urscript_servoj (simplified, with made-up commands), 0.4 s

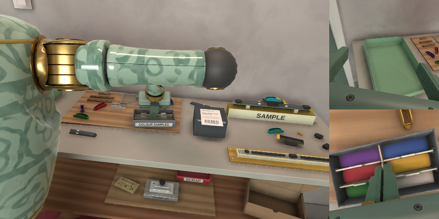R joints 81 98 -97 128 -138 57 29, 399 -435 42, 41 -1 -91, -1 -100 1, 1. L joints 13 48 53 143 -119 108 -36, 386 338 333, 77 -48 -41, -55 -83 -6, 110. Torso joints 250. Base. Camera -412 -395 522, 87 -9 -49, -8 -100 4
right: servoj([1.4145, 1.7021, -1.6848, 2.2325, -2.4146, 0.9891, 0.5007])
right: rq_move(252)
left: servoj([0.2230, 0.8344, 0.9327, 2.4938, -2.0801, 1.8770, -0.6199])
left: rq_move(0)
set_torso([0.250])
set_base([0.000, 0.000, 0.0000])

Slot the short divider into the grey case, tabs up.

right: servoj([1.4131, 1.7060, -1.6818, 2.2375, -2.4134, 0.9898, 0.5012])
right: rq_move(217)
left: servoj([0.2258, 0.8371, 0.9336, 2.4938, -2.0787, 1.8780, -0.6177])
set_base([0.000, 0.000, 0.0001])
